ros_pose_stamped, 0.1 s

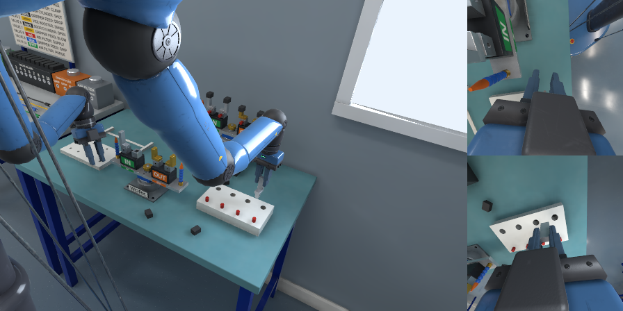R 595 -252 137, 0 1 -100, -9 -100 -1, 19. L 400 304 103, -10 -32 -94, -96 29 0, 25. Base. Camera -227 -509 779, 76 35 -55, 47 -88 10
right_pose: {position: {x: 0.5947, y: -0.2522, z: 0.1372}, orientation: {x: -0.999, y: 0.044, z: 0.001, w: 0.004}}
right_gripper: {position: 0.0189}
left_pose: {position: {x: 0.3997, y: 0.3038, z: 0.1033}, orientation: {x: 0.585, y: -0.792, z: 0.102, w: 0.139}}
left_gripper: {position: 0.0255}
base: {forward: 0.0000, left: 0.0000, turn_left: 0.000}

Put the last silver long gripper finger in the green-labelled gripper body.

right_pose: {position: {x: 0.5927, y: -0.2049, z: 0.1499}, orientation: {x: -0.992, y: 0.127, z: 0.005, w: 0.013}}
right_gripper: {position: 0.0000}
left_pose: {position: {x: 0.3997, y: 0.3043, z: 0.1031}, orientation: {x: 0.585, y: -0.792, z: 0.102, w: 0.139}}
base: {forward: 0.0002, left: 0.0000, turn_left: 0.000}
